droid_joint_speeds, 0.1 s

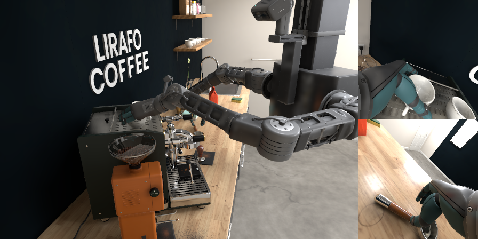R joints 84 89 -127 58 -80 89 -22, 173 -773 73, 1 1 -100, -98 22 -1, 44, tips 15 18 124, 21 76 125, 4 76 125, -12 77 122. L joints 88 11 -78 74 51 -45 105, 684 -162 442, 16 -81 -56, -98 -19 0, 96, tips 15 12 123, 21 -106 124, 4 -106 125, -12 -105 122. Torso joints 516. Base. Camera 814 801 800, -28 -88 -38, -95 32 -4

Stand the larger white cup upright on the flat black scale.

[0.00, 0.00, 0.00, 0.00, 0.00, 0.00, 0.00, 0.55, 0.000, 0.000, 0.000, 0.000, 0.000, 0.000, 0.000, 0.000, 0.000, 0.000, 0.000, 0.000, -0.01, -0.01, 0.00, -0.02, 0.00, 0.01, -0.01, 0.00, 0.000, -0.014, 0.006, 0.000, 0.012, 0.001, 0.000, 0.011, 0.000, 0.000, 0.000, 0.000, 0.000, 0.000, 0.000, 0.00]
